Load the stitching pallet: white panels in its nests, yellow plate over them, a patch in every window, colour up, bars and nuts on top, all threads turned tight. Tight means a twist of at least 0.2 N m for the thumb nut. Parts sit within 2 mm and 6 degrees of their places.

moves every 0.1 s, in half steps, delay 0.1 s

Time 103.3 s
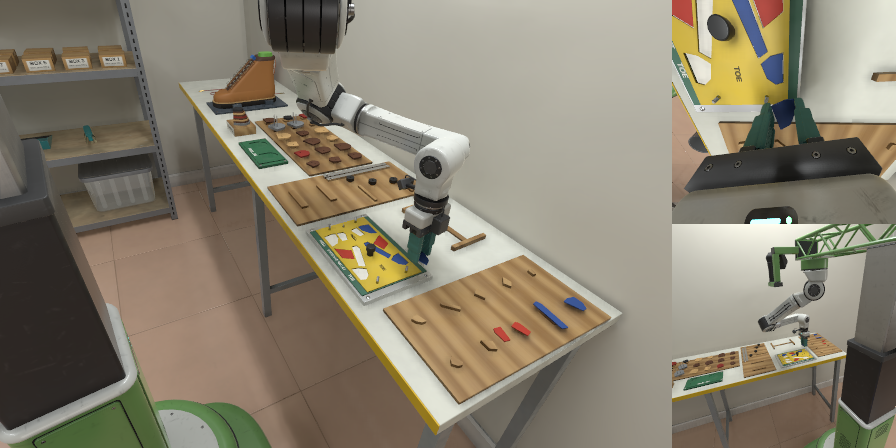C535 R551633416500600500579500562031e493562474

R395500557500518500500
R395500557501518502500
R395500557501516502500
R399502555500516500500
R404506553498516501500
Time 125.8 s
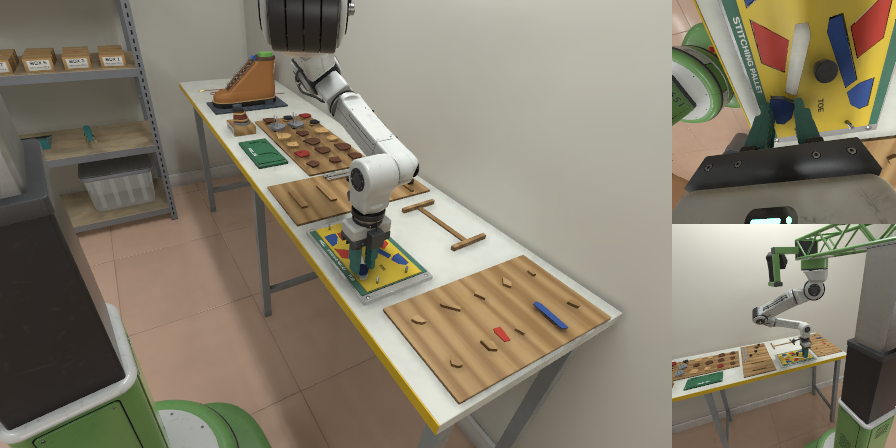C535 R522640410500600500588500548030e492549481

R500500500
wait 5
R500504500
R500508500
R499508498
R499506498
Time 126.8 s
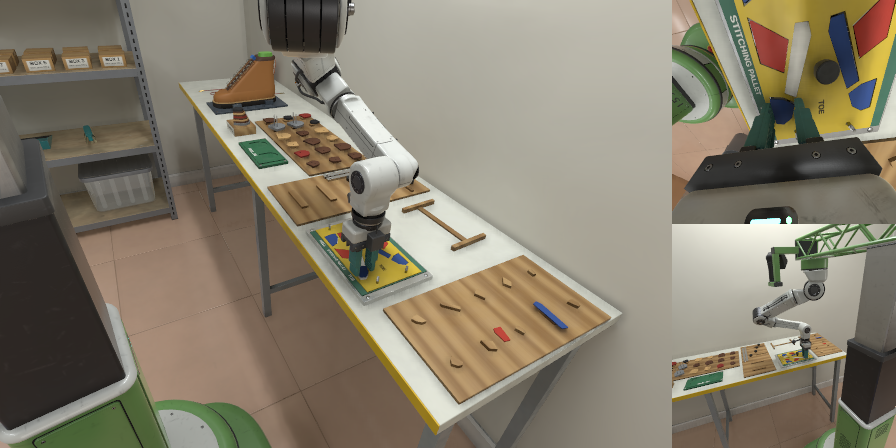C535 R523642410500600500588500548030e492550480

hold
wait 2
R500500500500500500510
R500500500500500500507
hold
hold
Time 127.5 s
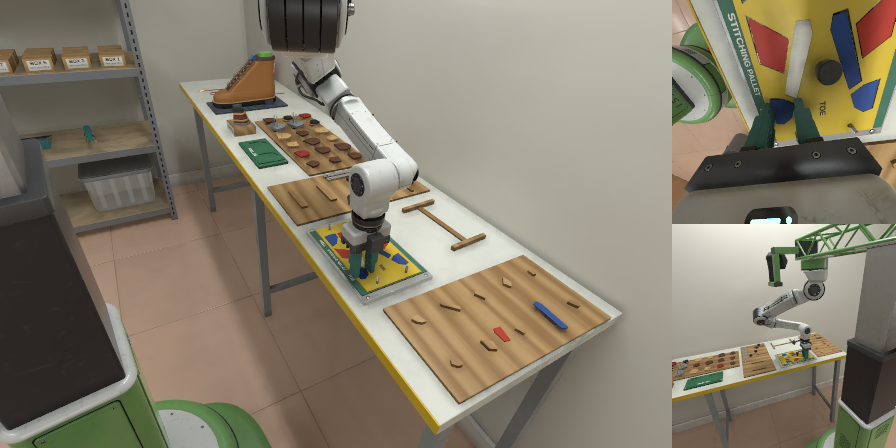C535 R523642410500600500588500548031e492550480

hold
hold
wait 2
R500492500
R500484500500500500487
R506472498
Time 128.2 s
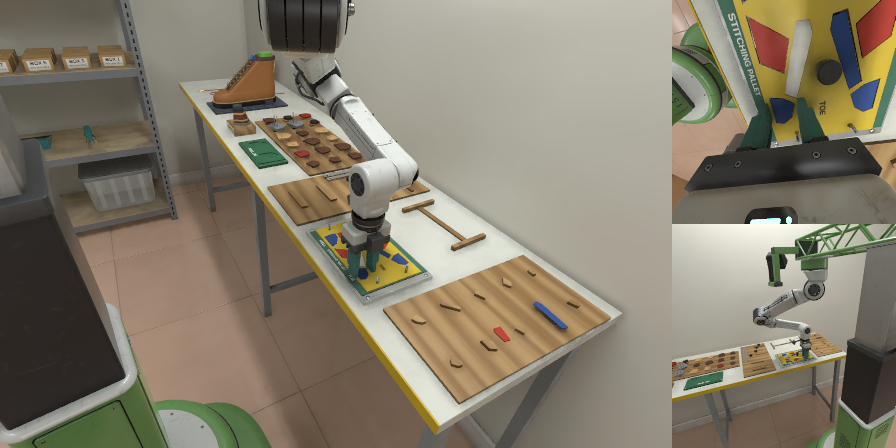C535 R523642410500600500588500548037e492550480

R517462494
R541464485
R566472476500502500500
R588484468
R602492465500504500500
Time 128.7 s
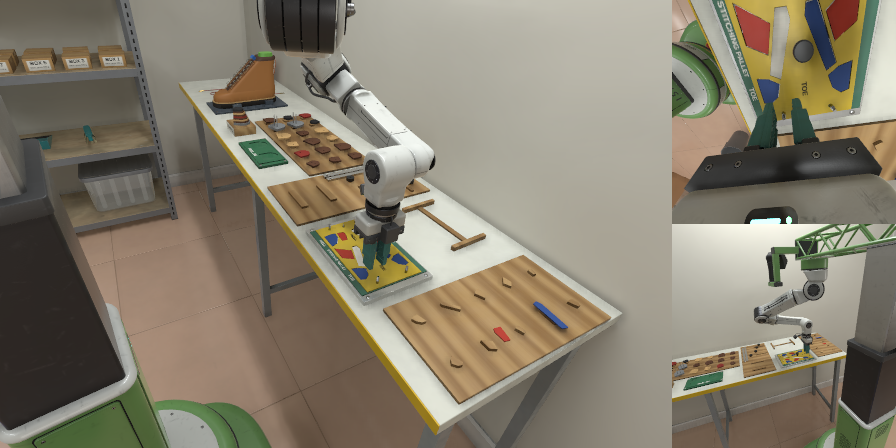C535 R533633406500600500588500547024e504551479

R609498461
R611500460500504500500
R611500460
R612500462499504498500
R612500462
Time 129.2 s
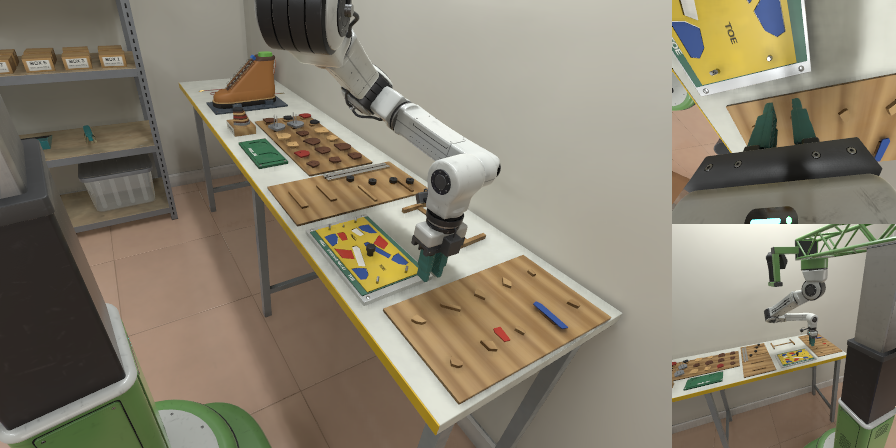C535 R563633396499600500590501544024e528558467

R612500462499504498500
R611500460
R612498462501502497500
R612498462501504497500e577488436
R612500462e574484433
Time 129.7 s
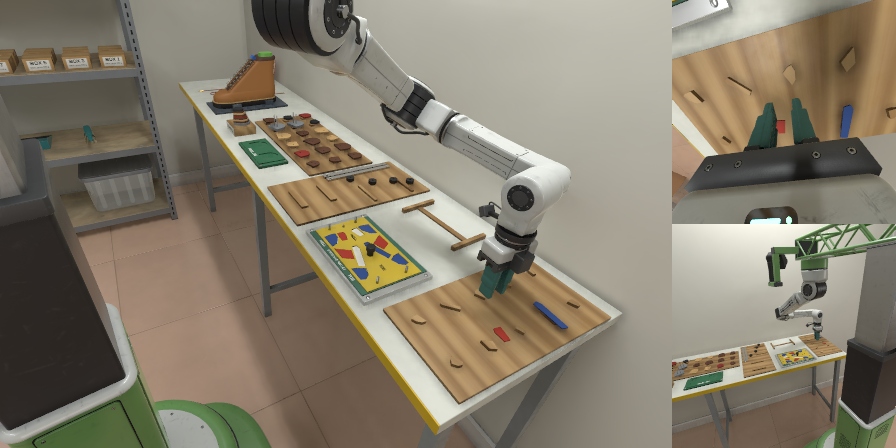C535 R593633385499600500591501542024e550558450

R610500463499504498500e568484429
R604502465e561486427
R586510473501502497500
R562520482501502497500
R535522492
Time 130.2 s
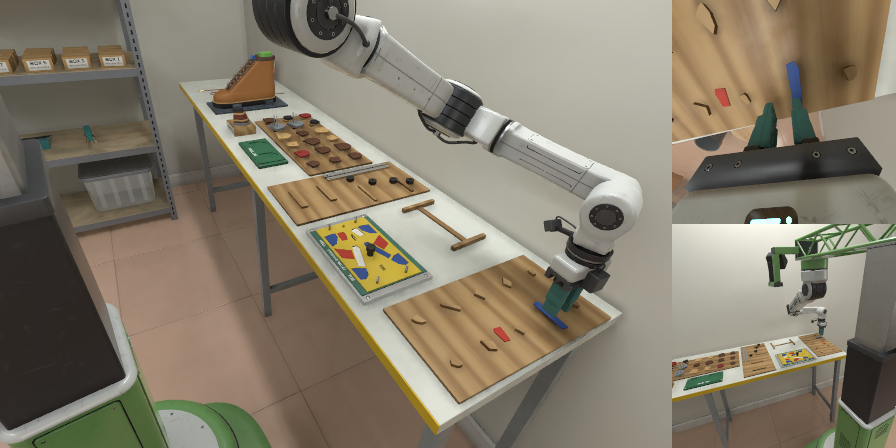C535 R619634376499600500592501539024e564555432

R515522499
R504516501
R501508502
hold
hold
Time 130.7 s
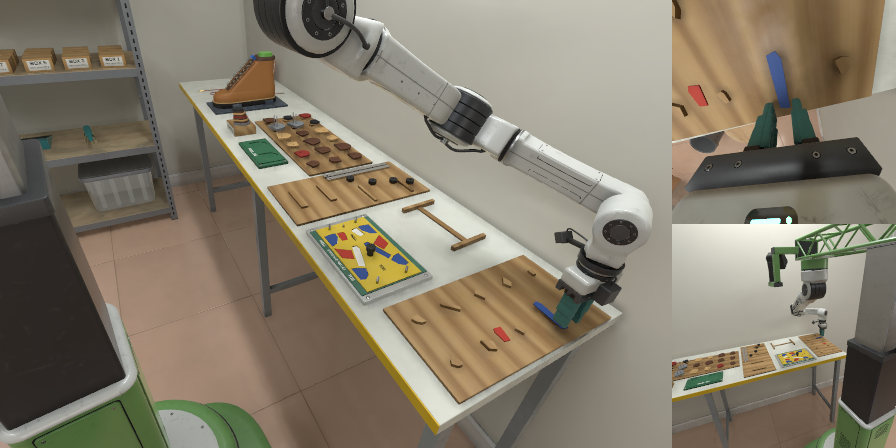C535 R622639375500600500592500539024e564557429

hold
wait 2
R500508500
R500516500
R500518500
R500514500
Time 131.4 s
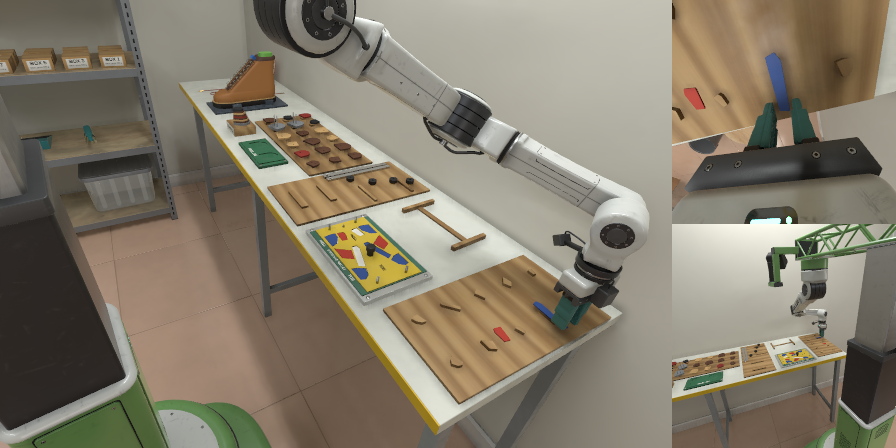C535 R622641375500600500592500539024e564557429

R499510498
hold
R500502500
R498500501500500500486
hold
hold
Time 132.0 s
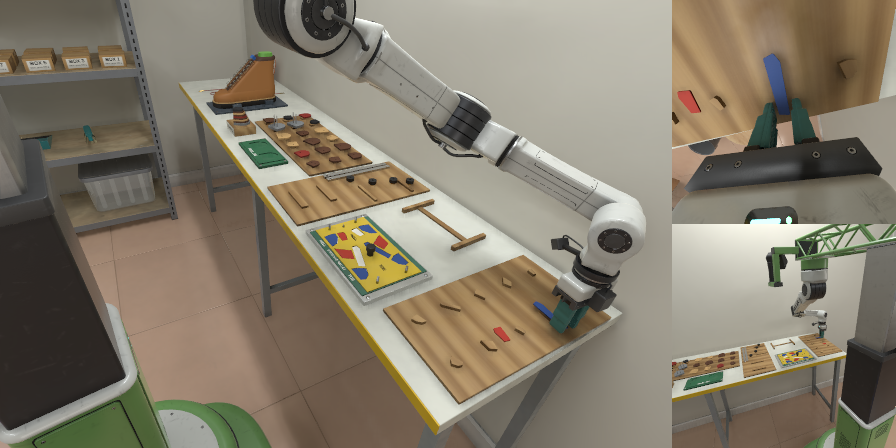C535 R622643375500600500592500538024e564558428

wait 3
R500500500500500500494
hold
hold
R500492500500500500504
R500484500
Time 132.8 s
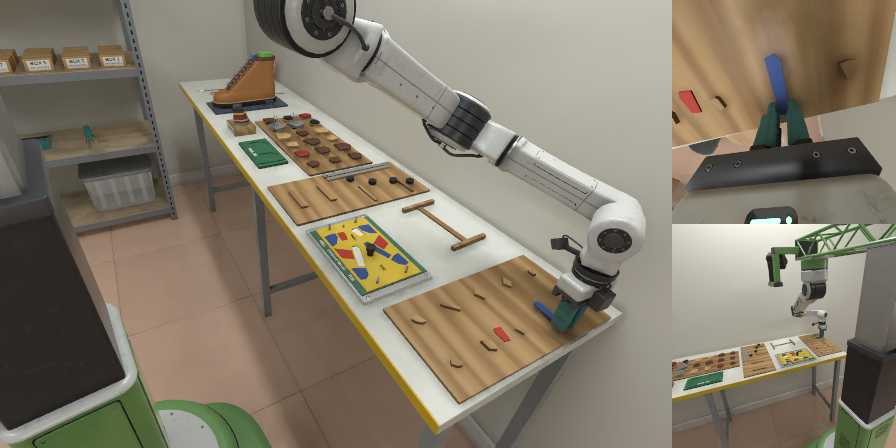C535 R622643375500600500592500539014e564558428

R496470501
R487462505
R464462517500502500500e485486546
R439470526500506500500e472490563
R415482537500506500500e452502574
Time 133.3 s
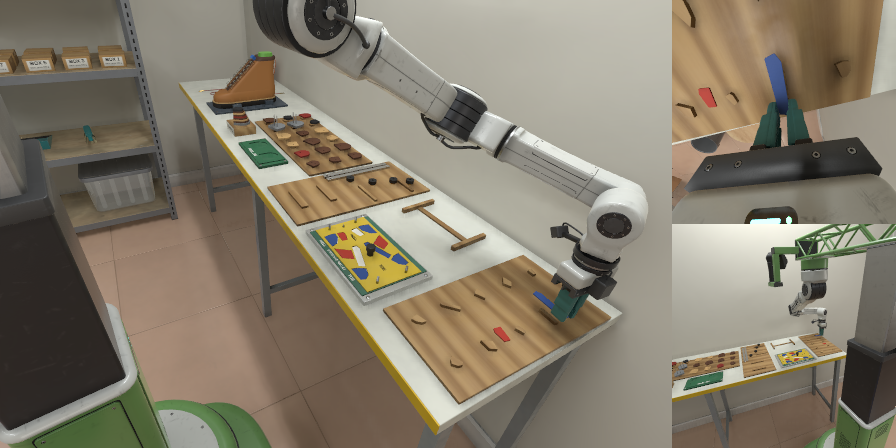C535 R617634377501600500593499537014e560555438

R398492541501506502500e438508577
R388498544499508503500e431508576
R387500547501508502500e427504575
R389500546501508502500e425502569
R389500546501508502500e423496564
